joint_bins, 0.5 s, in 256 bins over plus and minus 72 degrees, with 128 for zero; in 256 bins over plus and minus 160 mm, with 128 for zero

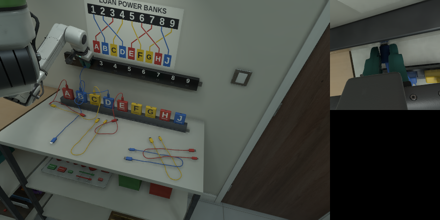R joints -54 48 44 91 -25 -91 5, 936 224 1107, 51 22 -83, 2 -97 -24, 16. Torso joints 581. Base. Camera 53 -379 1549, 81 10 -58, 21 -97 13

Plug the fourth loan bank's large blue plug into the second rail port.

127 128 128 130 127 122 127 81 128 129 128 128
